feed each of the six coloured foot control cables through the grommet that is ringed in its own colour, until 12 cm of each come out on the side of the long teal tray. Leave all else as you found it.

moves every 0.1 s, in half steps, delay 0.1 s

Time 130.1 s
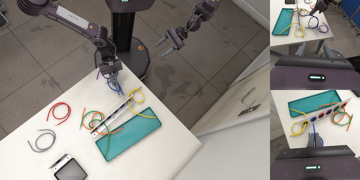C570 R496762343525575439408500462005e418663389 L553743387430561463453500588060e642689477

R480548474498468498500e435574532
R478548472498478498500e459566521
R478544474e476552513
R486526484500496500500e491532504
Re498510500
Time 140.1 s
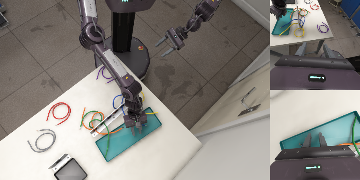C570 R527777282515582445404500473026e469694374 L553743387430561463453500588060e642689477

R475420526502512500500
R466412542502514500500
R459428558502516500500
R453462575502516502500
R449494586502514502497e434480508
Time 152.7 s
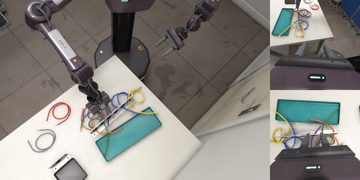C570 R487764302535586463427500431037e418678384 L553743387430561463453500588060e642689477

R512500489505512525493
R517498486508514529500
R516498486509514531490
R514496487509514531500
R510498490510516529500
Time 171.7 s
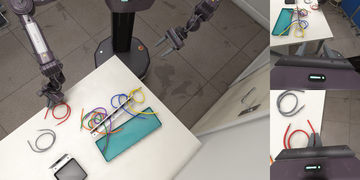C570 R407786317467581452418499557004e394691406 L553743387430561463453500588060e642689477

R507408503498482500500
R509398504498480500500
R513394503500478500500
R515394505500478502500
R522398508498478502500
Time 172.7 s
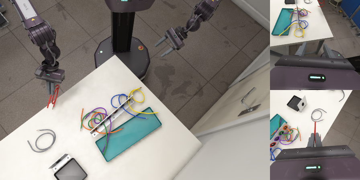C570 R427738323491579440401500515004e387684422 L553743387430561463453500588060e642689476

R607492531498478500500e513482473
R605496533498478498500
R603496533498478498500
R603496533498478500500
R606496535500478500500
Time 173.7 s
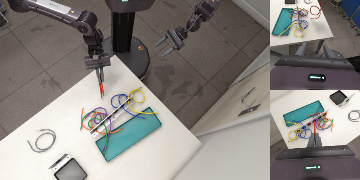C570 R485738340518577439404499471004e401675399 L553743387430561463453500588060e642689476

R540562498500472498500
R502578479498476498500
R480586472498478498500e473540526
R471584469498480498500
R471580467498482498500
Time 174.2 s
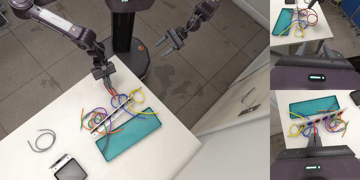C570 R488759334532576444413500450004e398684401 L553743387430561463453500588060e642689477

R471576469498486498500
R471564469498492498500
R473550471
R482528483
R493508495500500500500
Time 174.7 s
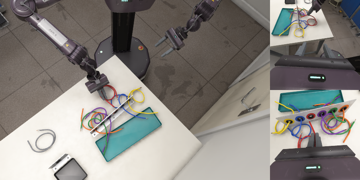C570 R482774327536576446417500444004e398689401 L553743387430561463453500588060e642689477

hold
hold
hold
hold
R503494493500508500500
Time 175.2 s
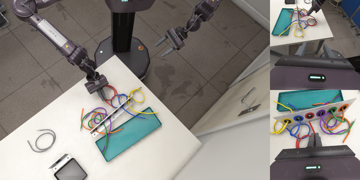C570 R482775327536576446417500444004e398690401 L553743387430561463453500588060e642689477

R507490486500516500500
R513494483500512500500
R517498484
R517500484e521494475
R516498486498500500500
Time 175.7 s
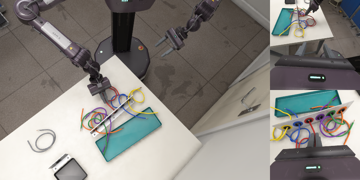C570 R485774323532576444413500451004e401690397 L553743387430561463453500588060e642689477

R509498492
hold
R500498502
hold
R502500500
R516502486502490502500
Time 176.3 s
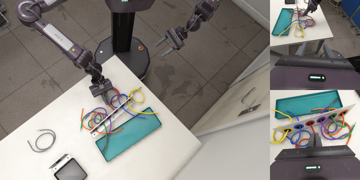C570 R487774321532576443413500451004e404689394 L553743387430561463453500588060e642689477

R530506475504480501500
R537506470505476503500
R535506470503476503526
R521502483500486502500
R505500497500496500500
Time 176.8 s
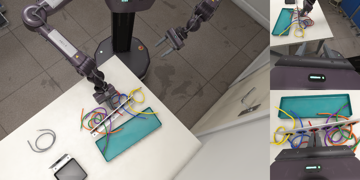C570 R495776313540578452423499436004e412689387 L553743387430561463453500588060e642689477

hold
hold
R498498502
R498494502502500500504
R499474504508496507500
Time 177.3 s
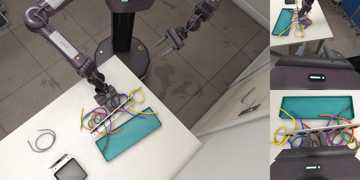C570 R495776314540578452424500435030e412689387 L553743387430561463453500588060e642689477

R501452506513494514500
R513442501513494512500
R522450497510496508500
R516470497507498505500
R504490501503498503503
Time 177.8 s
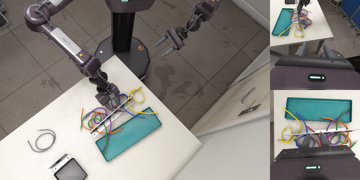C570 R498764313535585462427500432034e418682384 L553743387430561463453500588060e642689477

hold
hold
hold
R498498502500500498503
hold
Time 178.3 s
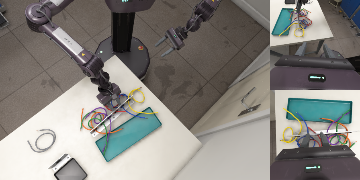C570 R499764313535586463427500431037e418681384 L553743387430561463453500588060e642689477

R498498500500500500500
hold
hold
hold
R511500502503496514496
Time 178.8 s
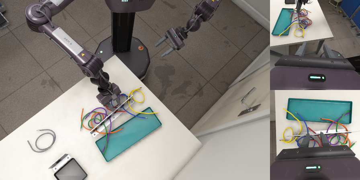C570 R498764313535586463427500431037e418681384 L553743387430561463453500588060e642689477

R520500500505490525493
R528500498505488532500
R526500499505490532497
R524498499505490532500e595472476
R520498500505492532500e598476481
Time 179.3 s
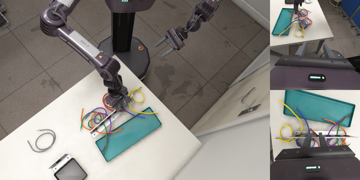C570 R505764313513594470437485424027e439675376 L553743387430561463453500588060e642689477

R512508498503496526500e585500484
R503524497507500521500e571516489
R493534497507502515500e560520491
R491536498509502512500
R491534498508502510500
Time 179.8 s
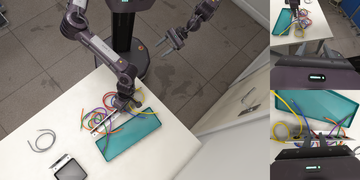C570 R506771311495597476441478422027e457677373 L553743387430561463453500588060e642689477

R491534498508502510500
R491532496506504511500
R491530496506504509500
R483522487503502505500
R477512478
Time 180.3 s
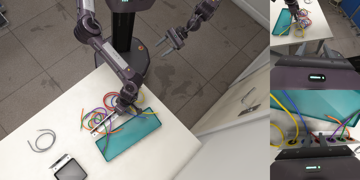C570 R505779310487598483441478423027e467683373 L554743388430561463453500588060e642689477

R484500483500500500500
hold
R497496505
R497496505498500500473
hold
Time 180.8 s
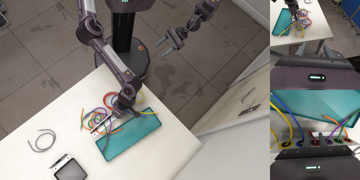C570 R502779307486598483441478422027e468685374 L553743387430561463453500588060e642689477

hold
hold
hold
hold
R502498500500500498500
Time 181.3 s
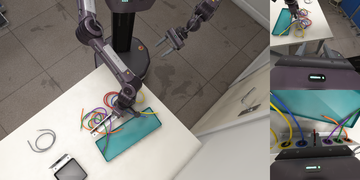C570 R502779307486597483441478423005e468685374 L553743387430561463453500588060e642689477

R515498483495502487500
R531498465488506474500
R538498455485508468500
R537498453485508468500
R537496453484510471500
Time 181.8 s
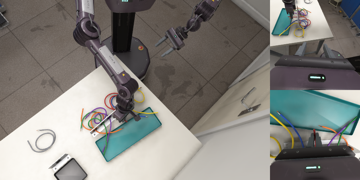C570 R510779297506596474433484428005e464688373 L553743387430561463453500588060e642689477

R537494453482510471500
R536494456482510471500
R534494456480510472500
R536492456480510472500
R536492456480510474500
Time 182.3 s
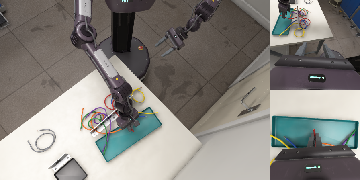C570 R521778284527586456423492437005e461693373 L553743387430561463453500588060e642689477

R533492454480512474500
R530492459481512476500
R515494476486506484500
R505496495
hold
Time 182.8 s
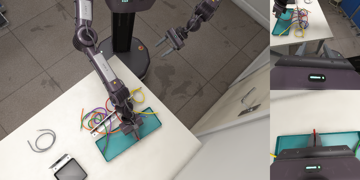C570 R527777275536574444417497444005e461699373 L553743387430561463453500588060e642689477

hold
hold
hold
R495498503
hold
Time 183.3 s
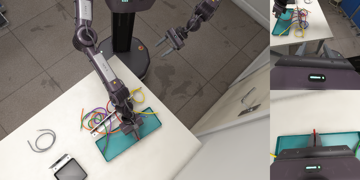C570 R527777275536574444418497443005e461699373 L553743387430561463453500588060e642689477

R495498503
hold
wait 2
R498498502500502500521
hold
hold
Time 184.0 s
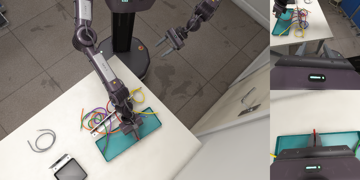C570 R527777275536574443417497444005e461699373 L553743387430561463453500588060e642689477

hold
hold
hold
R490478510
R478440523
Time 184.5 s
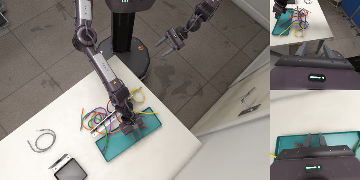C570 R527776275536574444417497444026e461699373 L553743387430561463453500588060e642689477

R463418538500500500506
R452424553502498502500
R445438561504498501513
R440448564506500501500
R438452566506500501521
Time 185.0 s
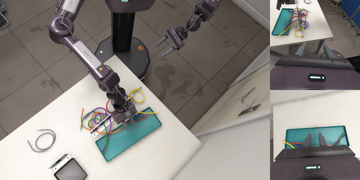C570 R514757289535576445417498444034e435685376 L553743387430561463453500588060e642689477

R439452568506500501500e425464532
R437452569507500503507
R437452569507500503500
R439454568506500501506
R436452567506500501500
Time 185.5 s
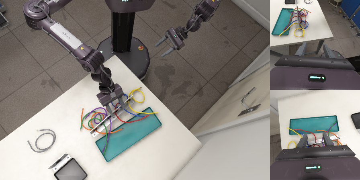C570 R497743307534579448417499444060e414677387 L553743387430561463453500588060e642689477

R452464551
R477482527502498502500
hold
hold
hold
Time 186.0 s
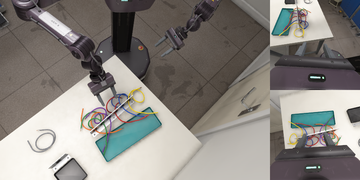C570 R491739314534580450417500444060e407676393 L553743387430561463453500588060e642689476

hold
hold
hold
hold
hold
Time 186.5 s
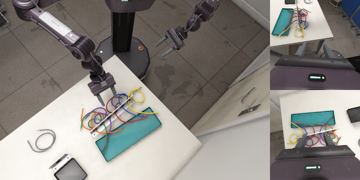C570 R491739314534580450417500444060e407676393 L553743387430561463453500588060e642689477

hold
hold
hold
hold
hold
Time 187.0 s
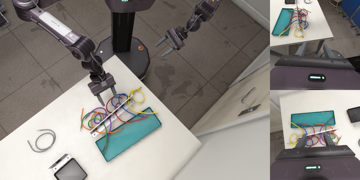C570 R491739314534580450417500444060e407676393 L553743387430561463453500588060e642689477

done
